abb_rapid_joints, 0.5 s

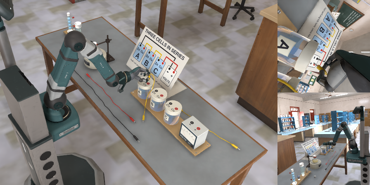R joints 11 18 137 -61 -74, 597 -136 174, 66 -72 -22, 75 63 18, 0, tips 21 35 106, 19 55 108, 6 45 62. Torso joints 524. Base. Camera -342 -1067 1293, 49 54 -69, 77 -64 5
MoveAbsJ [11.3,17.6,137.4,-61.3,-73.9], vmax, fine, tool0;
g_MoveTo 0.0;
Set_thumb [20.6,35.2,106.3];
Set_index [18.6,55.3,108.3];
Set_middle [6.4,44.6,62.4];
Set_torso [524.2];
Set_base [0.0,0.0,0.0];

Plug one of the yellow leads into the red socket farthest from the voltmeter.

MoveAbsJ [10.9,14.5,136.9,-51.7,-85.3], vmax, fine, tool0;
Set_thumb [20.8,48.1,99.1];
Set_index [21.3,43.6,101.4];
Set_middle [6.4,44.6,62.3];
